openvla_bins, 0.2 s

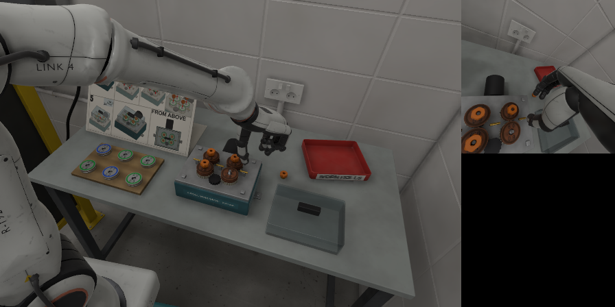R 72 -2 804, -5 72 69, 78 -40 48, 54, tips 22 28 177, 34 104 178, 9 104 178, -14 57 93, -30 55 84. Base. Camera 699, 4 -73 -68

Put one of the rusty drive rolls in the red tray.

121 130 126 127 148 147 102 128 128 128 128 128 128 128 128 128 128 128 128 128 128 128 128 128 128
